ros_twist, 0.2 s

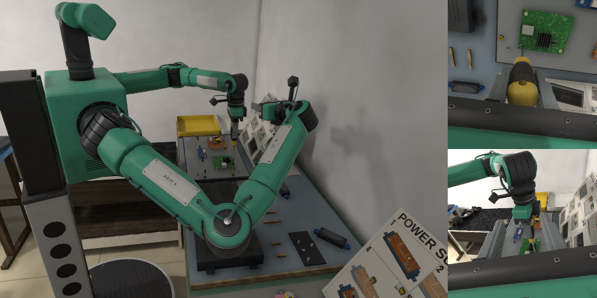R 562 -258 381, 8 99 -14, 100 -8 0, 49. L 579 -65 200, 0 0 -100, 37 93 0, 33. Base. Camera -14 -1014 684, 45 78 -45, 87 -49 3

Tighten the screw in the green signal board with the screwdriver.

right_twist: {linear: {x: 0.002, y: 0.000, z: -0.001}, angular: {x: 0.00, y: 0.00, z: 0.00}}
right_gripper: {position: 0.049}
left_twist: {linear: {x: 0.000, y: 0.000, z: 0.034}, angular: {x: -0.03, y: 0.00, z: -0.11}}
left_gripper: {position: 0.000}
cmd_vel: {linear: {x: 0.000, y: 0.000}, angular: {z: 0.00}}
